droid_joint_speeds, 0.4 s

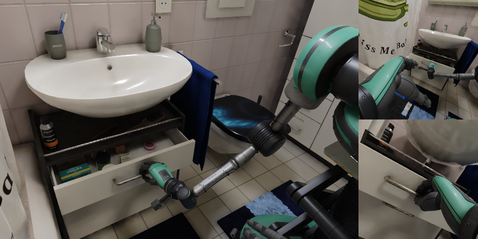R joints 25 12 -13 61 -72 -73 123, 533 -450 61, 31 -61 -73, 13 -73 67, 3, tips 16 47 122, 21 67 125, 4 64 125, -13 64 122, -27 70 110. L joints 12 37 -11 131 84 -58 4, 398 34 342, -30 -71 -64, -80 55 -24, 96, tips 15 12 123, 21 -106 124, 4 -106 125, -13 -107 122, -28 -104 102. Torso joints 95. Camera 718 202 797, -35 -75 -56, -92 38 8

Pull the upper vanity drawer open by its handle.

[-0.02, -0.06, -0.45, 0.14, 0.15, -0.45, 0.01, 1.00, 0.000, 0.000, 0.000, 0.000, 0.000, 0.000, 0.000, 0.000, 0.000, 0.000, -0.003, -0.001, -0.003, 0.000, -0.002, 0.00, 0.00, 0.00, 0.00, 0.00, 0.00, 0.00, 0.00, 0.000, 0.000, 0.000, 0.000, 0.000, 0.000, 0.000, 0.000, 0.000, 0.000, 0.000, 0.000, 0.000, 0.000, 0.000, 0.001]
